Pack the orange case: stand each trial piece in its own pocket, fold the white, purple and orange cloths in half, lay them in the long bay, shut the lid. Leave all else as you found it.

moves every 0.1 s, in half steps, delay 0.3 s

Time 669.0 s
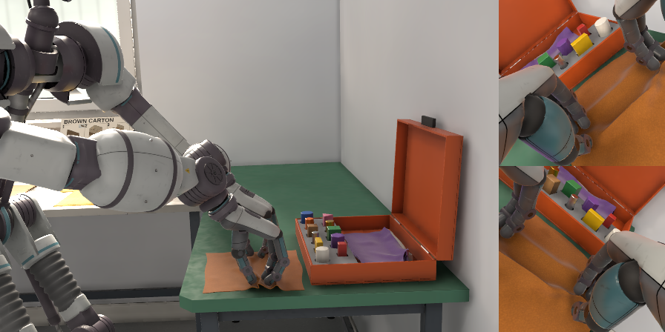C510 R505607523501600500598499518011t522542652i530573654m506575654e398518444 L502608566503600500401503516010t522456652i530426654m506425654e457579683

hold
Lt500502500
Rt500499500i500501500 Lt500501500m500501500
Rt500503500i500499500m500499500 Lt500496499i500502499m500502499
Rt501507499i500496499m500497500 Lt501492498i500505499m500503499
Rt501509498i500494498m500497499 Lt501490497i500506498m500504499
Rt501509498m500496499 L500504500
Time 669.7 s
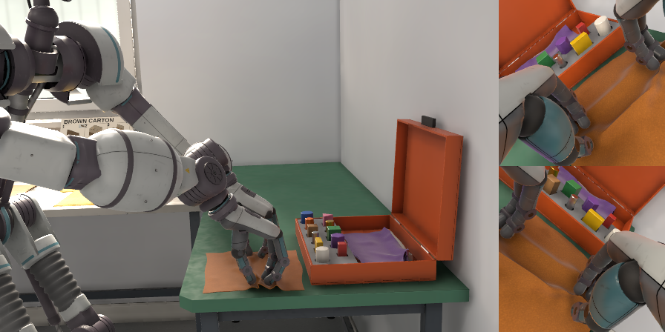C510 R505607523501600500598499518012t522541652i530574654m506575654e398518444 L502608566500600500401500516013t522459653i530426654m506425654e458579682

Rt500506498i500496499 Lt500496499i500504499
hold
Rt500504499m500498500 Li500503499
Ri500497499 Lt500498500i500504499m500501500
Rt500504499i500496499
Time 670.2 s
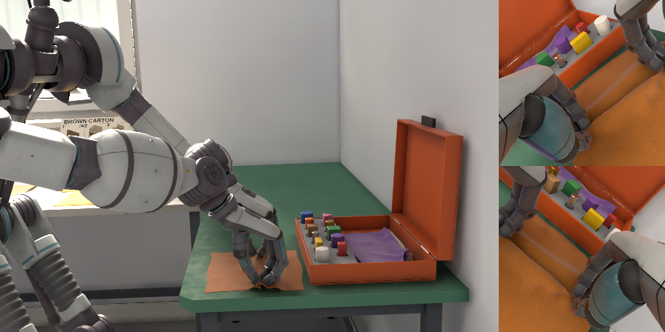C510 R505607523501600500598499518000t522549651i530569653m506570653e398518444 L503608566500600500401500516000t523450650i530430653m506430653e458579682

Rt500505499m500498499 Lt500497500
Li500504499m500501500
Ri500495499 Lt500497499i500505499
Rm500498500 Lt500496499m500502500
R500500500t500506498 L500502500
R500496500i499495498e504488500 L500498500i500506498
R500490500m500498499e504486499 L500492500m500501500
R502484499 L500486500t500495499m500501500
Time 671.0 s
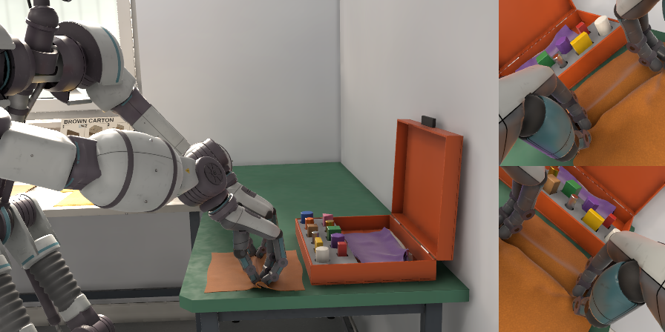C510 R505607523501600500598499518000t522549652i530568654m506568653e398518444 L502608566500600500401500516000t522449651i530430654m506432653e458579682

R498486501501500502500i500494498 L498484501
R500480500 L500480500i499506498
R500480500 L500482500t501495498m500501500
R500480500 L500480500
R501482502 L500480500t501494498m500501500e512492498
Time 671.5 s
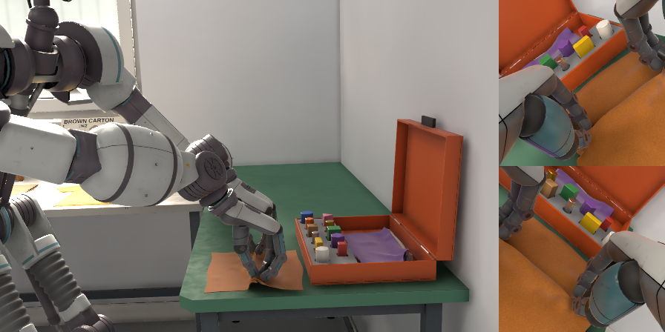C510 R505604523501600500598499518000t522549652i530568654m506567653e398516443 L502605566500600500401500516000t522449651i530431654m506433653e458579682

R500482500 L502482499i500506498
R500488500 L500488500
hold
hold
hold
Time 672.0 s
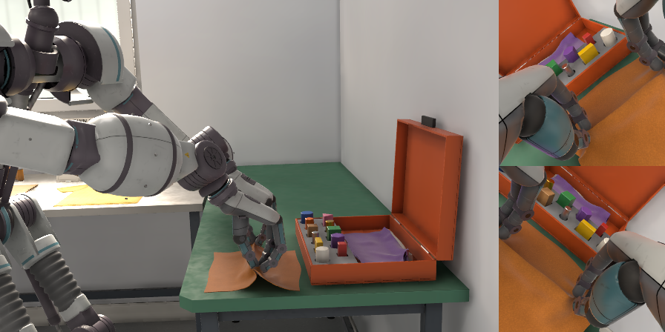C510 R505599523501600500598499518000t522549652i530568654m506567653e398513442 L503600566500600500401500516000t521449651i530431654m506434653e461577681

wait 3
Lm500501500
hold
R500498500
R500494500 L500494500i499506498
R500488500 L502486499
R498480501 L502476499
R498472501 L502472499
R497468499e500476496 L502468499
R497466499499500503500 L503464501
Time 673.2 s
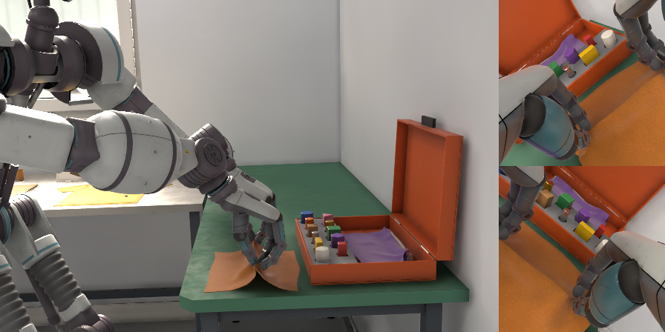C510 R505598523501600500598499518000t522549652i530568654m506567653e398512442 L502598566500600500401500516000t521449651i529432654m506435653e461577681

R498466501 L501464502
R501466502 L500464500
R498466501 L502464499e518486491
R500464500 L503464501
R502464499 L501464502
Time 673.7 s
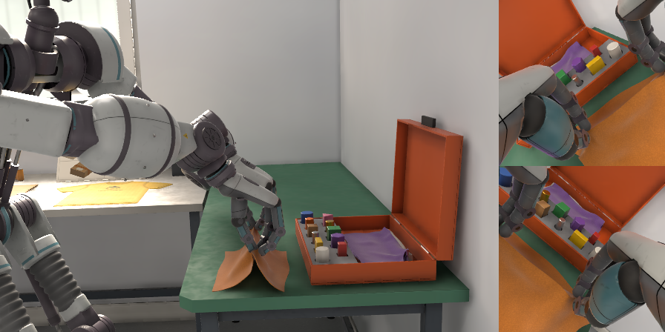C510 R504588524500600500598500518000t522549652i530568654m506567653e398506441 L503589566500600500401500516000t521449651i529432654m506435653e465575678

R501466502 L501466502
R501464502 L502464499
R501464502e501476497 L500466500
R503464501e504476500 L503464501
R505464502e504478500 L505464502
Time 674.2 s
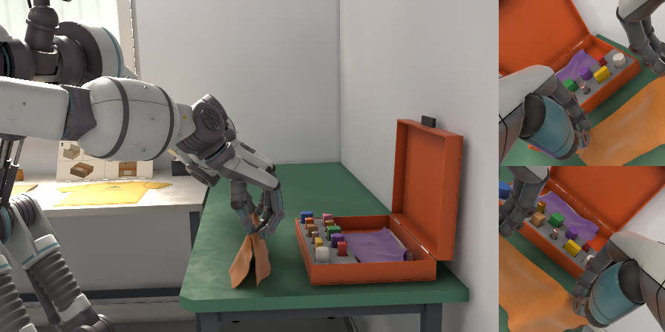C510 R504579524500600500598500518000t522549652i530568654m506567653e397501440 L503579566500600500401500516000t521449651i529432654m506435653e469572675

R508466505e504482500 L508464504
R511468507500500500500e510484505 L511468507
R515470507501500497500e510486505 L514468510501500497500
R519472510500500496500 L517472511
R519474512 L521474511499500496500
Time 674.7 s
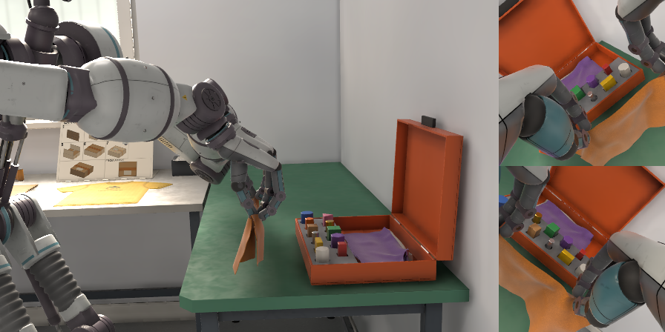C510 R505570525500600500598500518000t522549652i530568654m506567653e399496440 L504570567500600500401500516000t521449651i529432654m506435653e473569673

R522474513500500496500 L524476512499500496500
R525478514 L525478514499500496500
R525480514500500496500 L525480514500500496500
R526482514500500496500 L525482514500500496500
R526484514500500496500 L526484514499500496500e507482519
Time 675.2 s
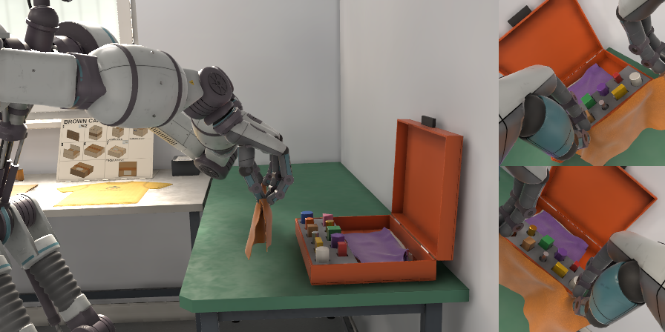C510 R510563527503600500598497518000t522549652i530568654m506567653e401494442 L509563570503600500401503516000t521449651i529432654m506435653e475566674

R527484515500500496500 L529484515499500496500
R529486515500500496500 L530486517499500496500
R529490515500500496500 L530490517499500496500
R530492517502500495500e520496514 L529492515498500494500
R532494516502500495500 L529492515500500494500
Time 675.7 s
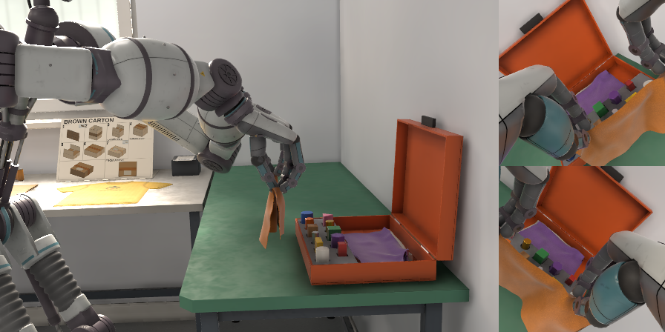C510 R517558531506600501598494518000t522549652i530568654m506567653e407493445 L516558573506600499402506516000t521449651i529432654m506435653e477562678

R531494514500500496500 L530494517500500494500
R529498515500500496500 L532498516
R531498514500500494500 L532498516499500496500
R532498516502500493500 L532498516498500494500
R532498516 L532498516498500494500
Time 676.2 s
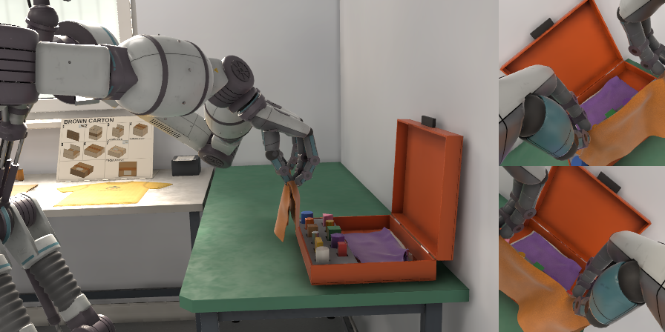C510 R526556535510599502598490518000t522549652i530568654m506567653e413493449 L524556577510599499402511516000t521449651i529432654m506435653e477559683

R532498516500500496500 L532500516498500494500i500506498
R532500516500500496500 L532500516
R528502513500500496500 L529500515500500496500
R523500511500500496500e515500511 L523498511
R518498508500500496500e512496508 L516500509499500496500
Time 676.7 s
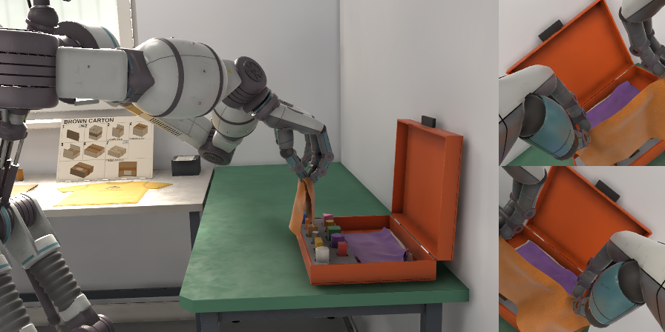C510 R534555539514599502597486518000t522549652i530568654m506567653e418495453 L533555581514599497402515516000t521449651i529432654m506435653e476557688

R511498507 L511498507
R506498504 L506498504
L503500501e501492504
hold
hold
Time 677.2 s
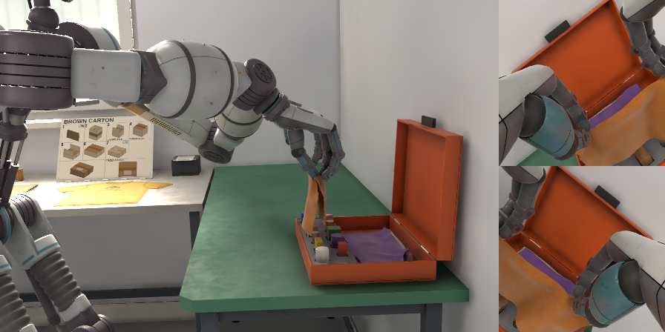C510 R540555542517598503597483518000t522549652i530568654m506567653e422495456 L539555584517599497403517516000t521449651i530432654m506435653e476557690

hold
hold
hold
R498498501 L498498501
hold
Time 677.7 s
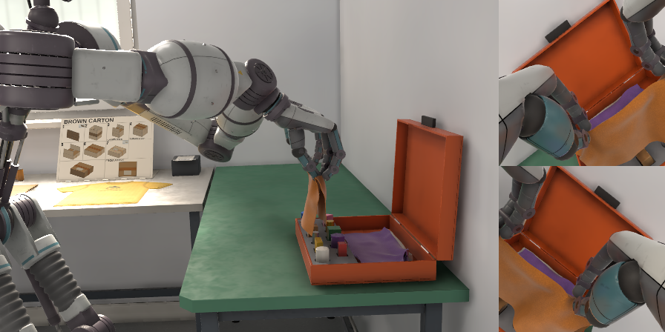C510 R540555542517598503597483518000t522549652i530568654m506567653e422495456 L539555584517598497403517516000t521449651i530432654m506435653e476556691

hold
hold
hold
hold
hold
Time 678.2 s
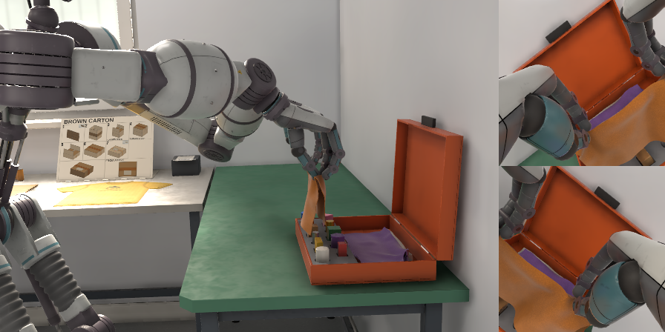C510 R540555542517598503597482518000t522549652i530568654m506567653e422495456 L539555584517598497403517516000t521449651i530432654m506435653e476556691

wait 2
R502506499 L502506499
R506512500 L506512500
R508520499 L509520501
R511524500 L511524500
R511528500 L511528500
R513530500 L513530501
R515530499 L515530501
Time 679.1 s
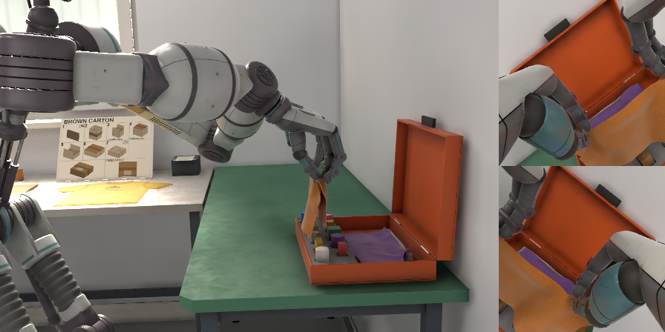C510 R541557542517598503597483518000t522549652i530568654m506567653e423496457 L540557584517598497403517516000t521449651i530432654m506435653e475556691

R515530501 L515530501
R517528500 L517528500
R519528499e511512513 L518528502
R520526501501500497500e511510511 L520526501499500498500
R522524500 L522526500
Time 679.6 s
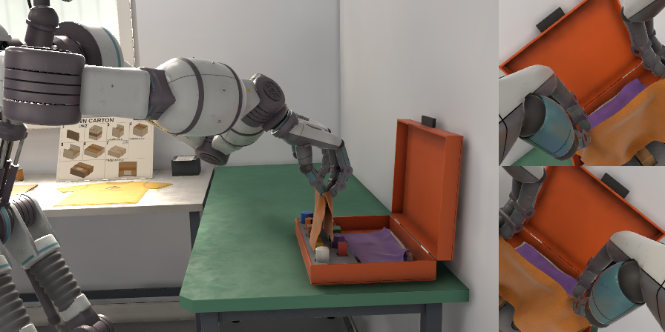C510 R545565542517599503597483518000t522549652i530568654m506567653e425501459 L544565584517599497403517516000t521449651i530432654m506435653e473559692

R522526500501500497500 L522524500499500498500
R525522499 L523522500500500496500
R524522502 L523524500e499498503
R524522502499500498500 L524524502499500498500
R523522500 L527520503
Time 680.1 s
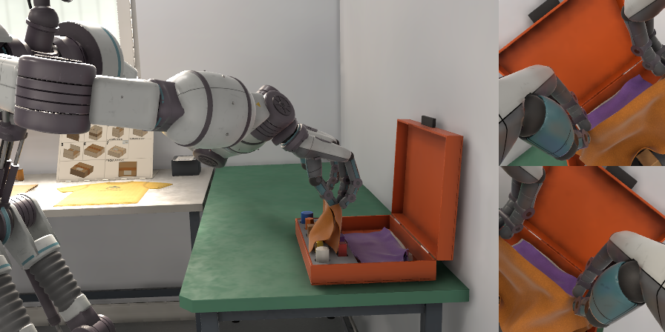C510 R550572542518598503597482518000t522549652i530568654m506567653e428505462 L549572585518598497403518516000t521449651i530432654m506435653e472561692

R523524500501500497500 L524522502499500498500
R525522499500500496500 L523522500499500496500
R525522499 L523522500
R524522502500500496500 L524522502499500498500
R524520502 L526520501499500496500
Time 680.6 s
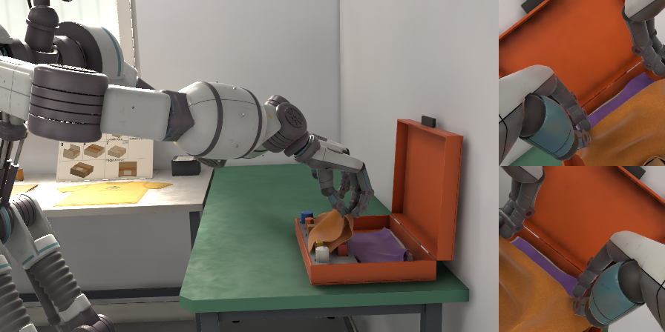C510 R557578542519598504596480518000t522549652i530568654m506567653e431509467 L556578585519598497403520516000t521449651i530432654m506435653e471561692

R526522501 L526522501
R526520501500500496500e513508518 L525520499499500496500
R526522501e511512517 L524522502500500496500
R525520499500502496500e509516518 L524522502500500496500
R526520501500502496500 L526520501499500496500
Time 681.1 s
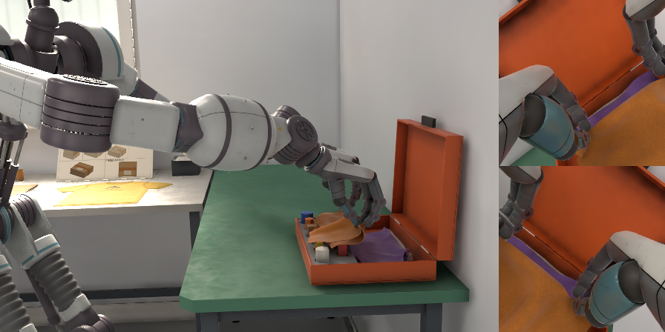C510 R564584542521598504596478518000t522549652i530568654m506567653e434513471 L563584585521598496404522516000t521449651i530432654m506435653e471563690

R526518501500500496500 L526518501498500494500
R526520501500500496500 L526522501
R526520501502500495500 L525520499499500496500i500506498
R526520501502500495500 L525518499500500494500
R527520498500500494500 L526520501500500494500
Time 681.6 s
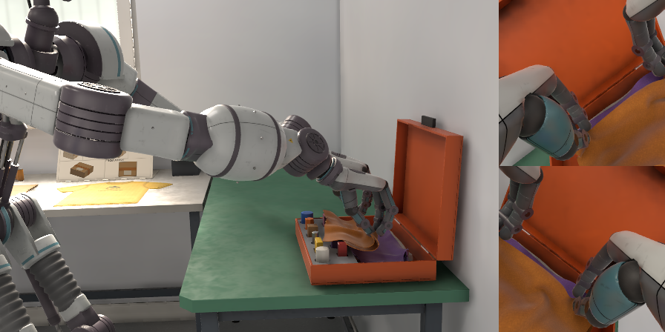C510 R571590542525597504595475518000t522549652i530568654m506567653e438518478 L570590585525597496405525516000t521449652i530432654m506435653e470564688

R528518500500500494500 L526520501498500494500
R526518501502500493500 L529518502498500494500t502493498
R528518500502500493500 L529518502500500494500
R528516500 L528516500500500494500e504500494
R526512501500500496500 L523514500498500494500i500507498
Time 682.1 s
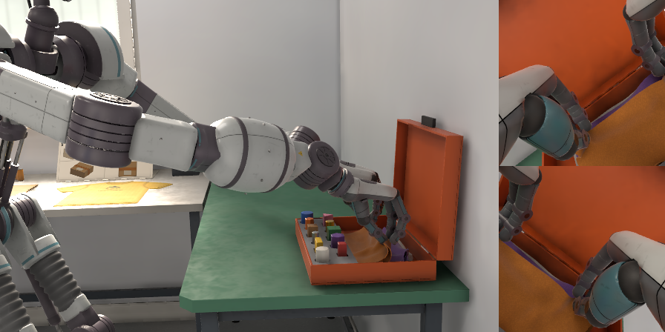C510 R579595542529595505594470518000t522549652i530568654m506567653e440522484 L578595585529596495406529516000t521449652i530432654m506435653e470566685

R521512499 L522510502499500496500
R515510501500500496500 L515508501499500496500
R511504500 L511504500m500501500
R506504500 L504504500
Lt502493498
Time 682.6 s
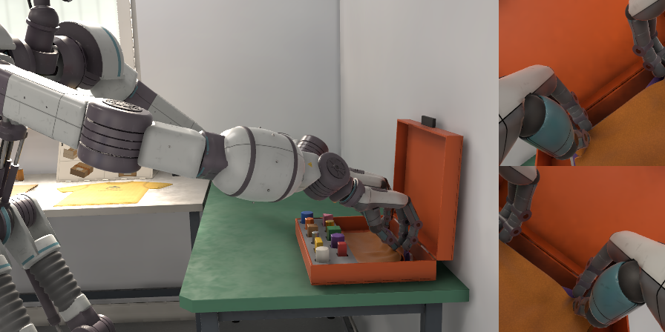C510 R585599542532594506593467518000t522549652i530568654m506567653e443525489 L584599585533594494407533516000t521449652i530433654m506435653e471566684

hold
R498500501
Lt502493498
hold
Li499507498
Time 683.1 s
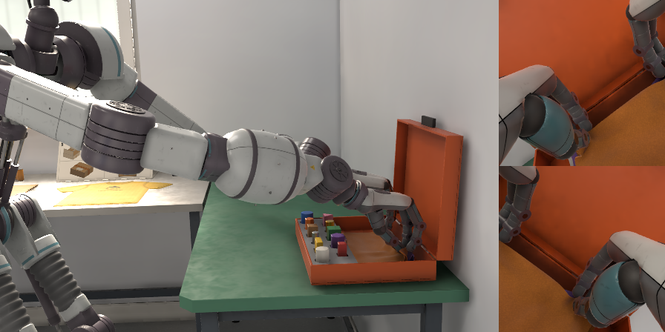C510 R587599542534594506592466517000t522549652i530568654m506567653e443526490 L586599585534594494407534516000t521448652i530433654m506436653e471566683

hold
Lm500501499
Li499507497m500502499
hold
Lt502493498
hold
R498500501500500504500e508482504
R496500500497500510500e513470506
R496498500497500514500
R494502500496500517500 L500502500
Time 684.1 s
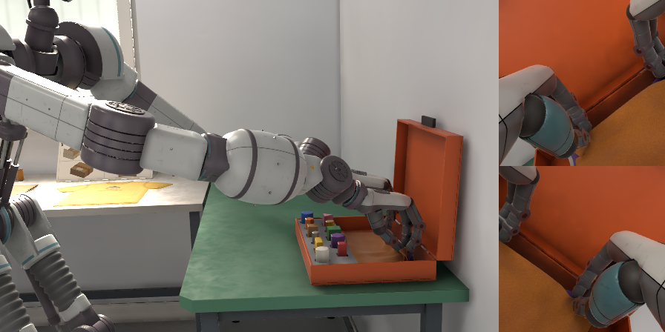C510 R586599542534594506592466517000t522549652i530568654m506567653e443526490 L586599585534594494407534516000t520448652i529433654m506436653e471566683

R493500498496502517500
R493498498496500518500e516470515
R492500501496500518500
R494498500496500517500
R492500501497500514500
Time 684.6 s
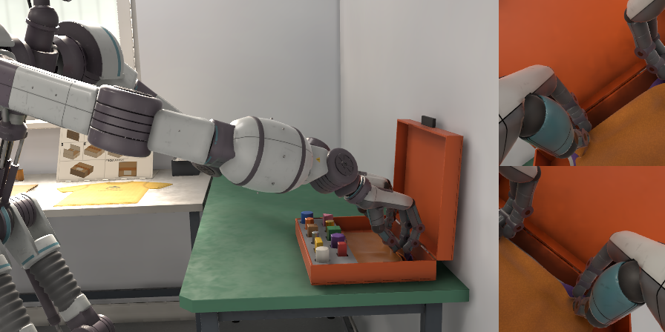C510 R584600542521598503596479518000t522549652i530568654m506567653e448517494 L586599585534594494407534515000t520448652i529433654m506436653e471566683

R496500501499500509500
R498500501500500504500
hold
hold
hold
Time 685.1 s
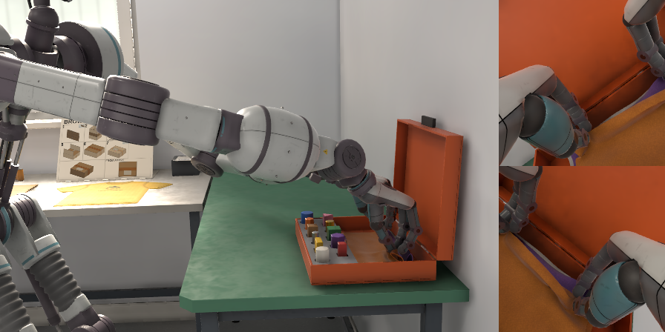C510 R582600542509600502598491518000t522549652i530568654m506567653e450515497 L586599585534594494407534515000t520448652i529433654m506436653e471566683

hold
Ri500495498
Rt500502499i500498499m500502500
Rt500493501i500506501m500508501
Rt499486501i500512501m500513501
Rt499486502i500512501m500511501
hold
Ri500503500
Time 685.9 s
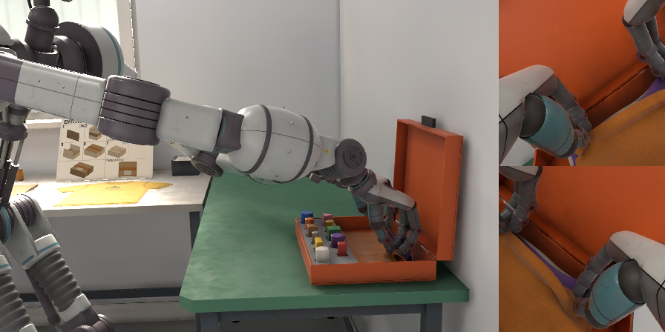C510 R582600542509600501598491518005t522546652i530571654m506572654e450515497 L586599585534594494407534516000t520448652i529433654m506436653e471566683

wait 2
R500498500
hold
R497494499
R496488500e499484492
R493482498501500502500
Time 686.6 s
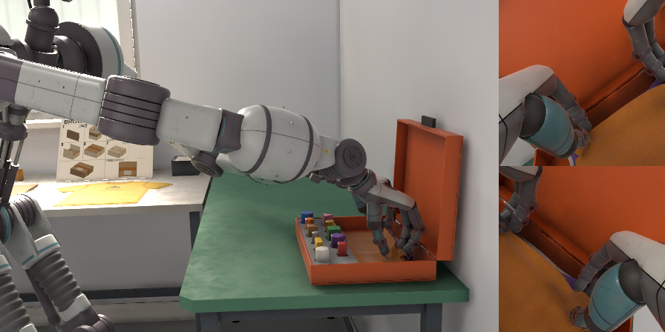C510 R582600542509600501598491518026t521534654i530581654m506581654e450515497 L586599585534594494407534516000t520448652i529433654m506436653e471566683

R492482501500500504500
R491486504
R491488505
R494492502
hold
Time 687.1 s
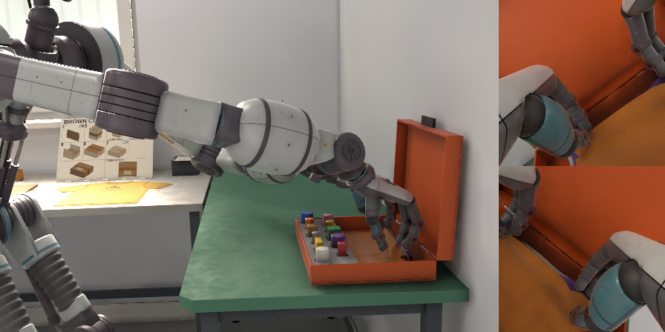C510 R581596542508600501598492518026t521534654i530581654m506581654e450511495 L586599585534594494407534516000t520448652i529433654m506436653e471566683

hold
hold
hold
hold
R504502492499500503500
R510504486
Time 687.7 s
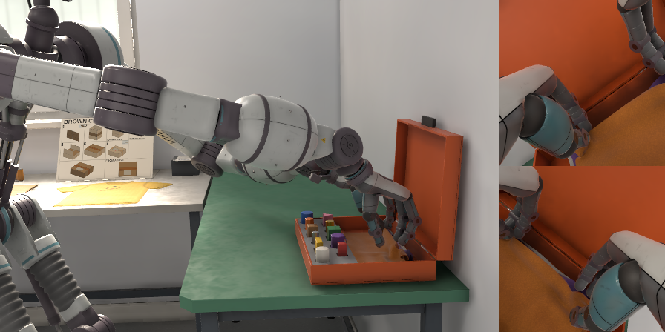C510 R580595543507600501598493518026t521534654i530581654m506581654e449510493 L586599585534594494407534516000t520448652i529433654m506436653e471566683

R512506481500500504500
R510508481500500504500
R507512489
R504518499
R500520500
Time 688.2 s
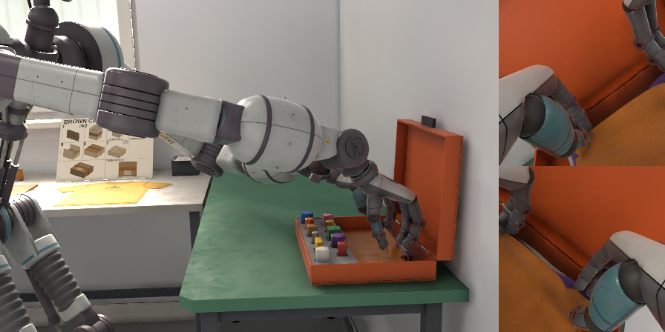C510 R581596539504600501598496518026t521534654i530581654m506581654e450511495 L586599585534594494407534515000t520448652i529433654m506436653e471566683

R500518500
R501514497
R500510500
R500506500
hold
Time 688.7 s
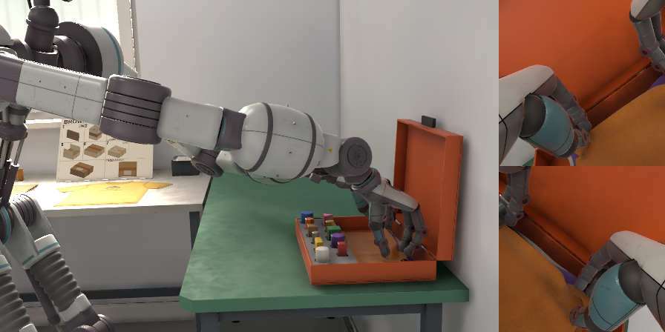C510 R582600539504600501598496518026t521534654i530581654m506581654e450514498 L586599585534594494407534516000t520448652i529433654m506436653e471566683

R500504500
hold
hold
hold
hold
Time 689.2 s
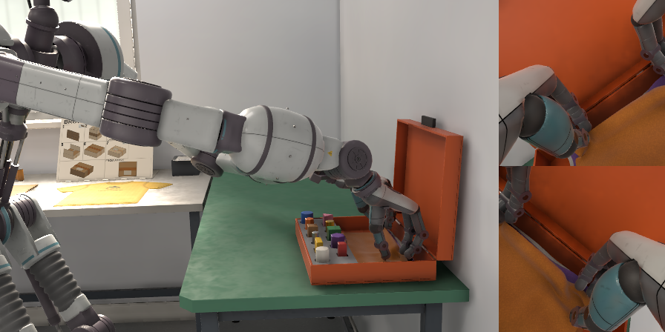C510 R582601539504600501598496518026t521534654i530581654m506581654e451515498 L586599585534594494407534516000t520448652i529433654m506436653e471566683

R500502500
R498506501
R498506501
R500506500
Rm500501501
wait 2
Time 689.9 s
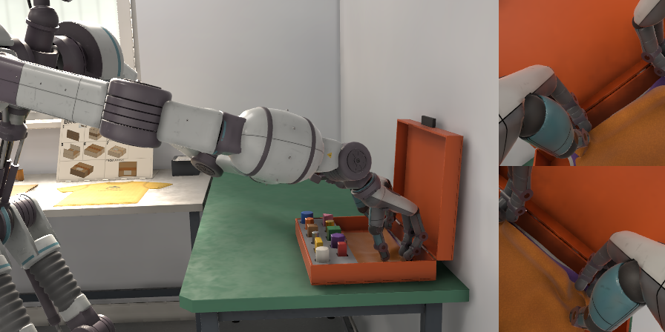C510 R582602539504600501598496518026t521534654i530581654m506581654e450516498 L586599585534594494407534516000t520448652i529433654m506436653e471566683

hold
R497500499t500499500i500501500m500502500
R496500500t500496500i500505500m500506500e500492494
R496502500t500495500i500506500m500508500e498492494
R496500500m499508500e498494494
R496500500
R496500500
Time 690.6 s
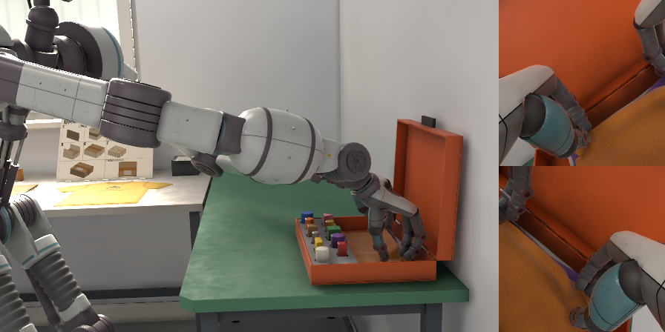C510 R581602539504600501598496518029t521533654i530583654m506583655e450515498 L586599585534594494407534516000t520448652i529433654m506436653e471566683

Rm500498500
Rm501497500
Rm501497500
Rm501498500
hold
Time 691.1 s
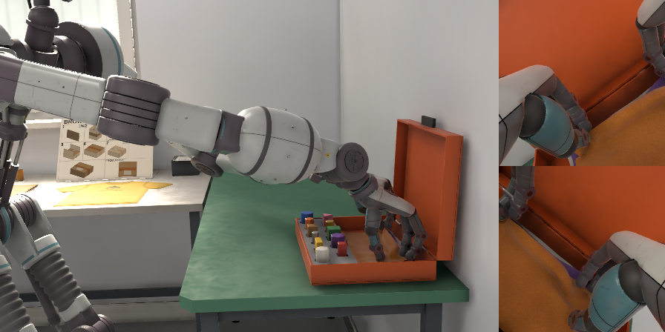C510 R580602539504600501598496518039t521529653i530587654m505591655e450515496 L586599585534594494407534516000t520448652i529433654m506436653e471566683

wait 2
R502500499t501503500i500499500m499498500
R504500500t501506500i500495500m499495500
R504500500i500492500m500492500
R506500500t500505500m500495500
R506500500t500504500i500495500m500495500
R506500500t500505500i500496500m500496500
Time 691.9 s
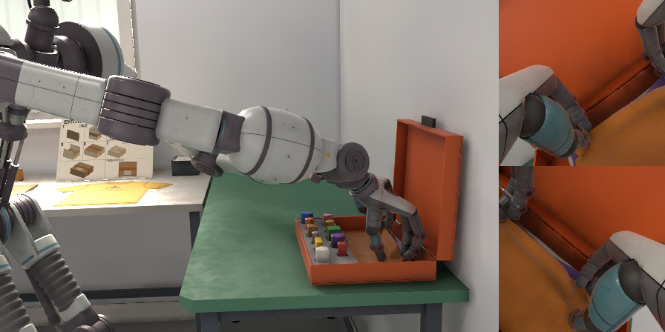C510 R581602539504600501598496518033t521532653i530586654m506585655e450515497 L586599585534594494407534516000t520448652i529433654m506436653e471566683

R506500500t500504499m500498500
Rt500509498i500494499m500497499
R503500501t500510497i500493498m500496499
Rt500506498i500495498
Rt500494502i500503501m500501501
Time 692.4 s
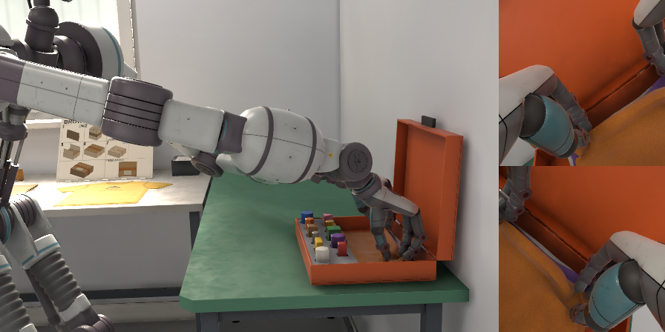C510 R582602539504600501598496518016t522540653i530576655m506577654e451516499 L586599585534594494407534516000t520448652i529433654m506436653e471566683

Ri500505502
hold
Rm500501500
hold
hold
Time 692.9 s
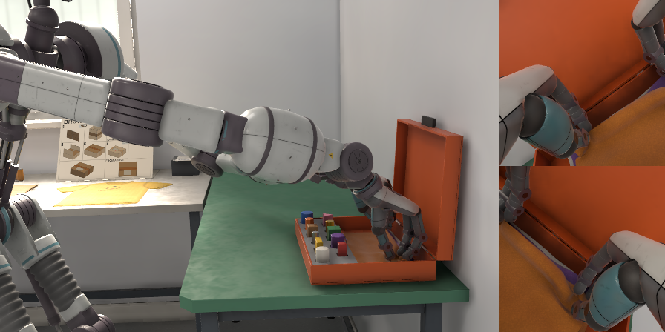C510 R582602539504600501598496518012t522542653i530575654m506575654e451516500 L586599585534594494407534516000t520448652i529433654m506436653e471566683

R499500498500500496500t500497500i500503500m500503500
R497500499502500489500
R496500500504500482500 L500500500
R496498500506500476500
R494498500505500474500
R494500500507500472500
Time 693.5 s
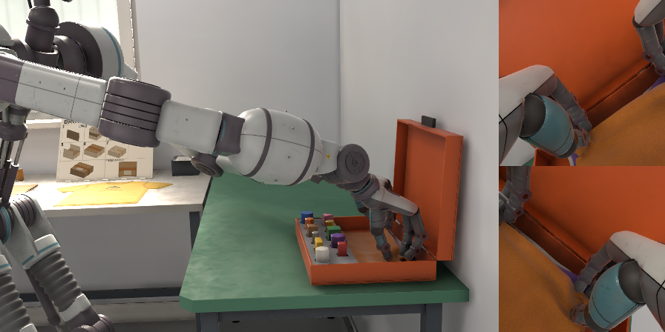C510 R583602539510600501598490518020t522537654i530578655m506579655e450516497 L586599585534594494407534516000t520448652i529433654m506436653e471566683

R495500504507500472500
R495500504507500474500
R498498501505500479500
R499500498503500484500
hold
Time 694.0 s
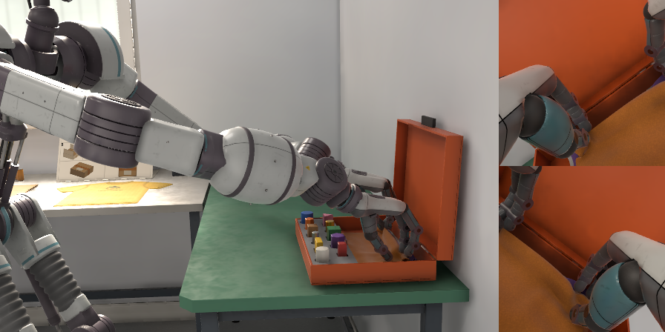C510 R582601539533594506593467517021t522537654i530579655m506579655e442522486 L586599585534594494407534516000t520448652i529433654m506436653e471566683

R500502500500500496500
hold
hold
hold
hold
